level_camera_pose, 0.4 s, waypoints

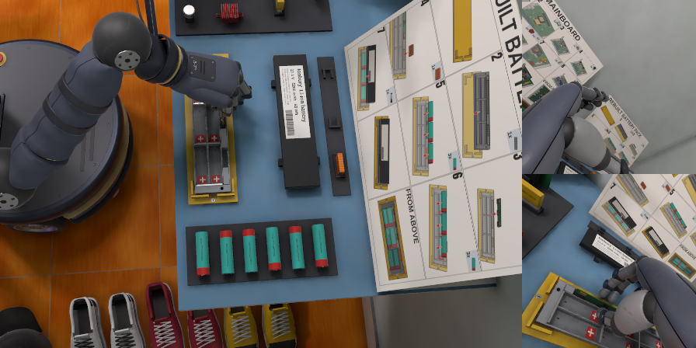R -12 779 363, 10 99 0, 99 -10 0, 14, tips 15 33 124, 23 61 126, 6 62 125, -10 41 62, -22 40 57. L -55 460 601, 48 -7 -87, -87 -3 -48, 96, tips 15 12 123, 21 -106 124, 4 -106 125, -13 -107 122, -28 -104 102. Base. Camera 808, 6 96 28, 100 -7 0
R497695341510599500599490500014t500500500i500500500m500500500r500500500l500500500 L486615400548493413413497452096t500500500i500500500m500500500r500500500l500500500 B500500500

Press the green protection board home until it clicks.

R497690340507600501599493507013t500501500i500500499r500500503l501500502
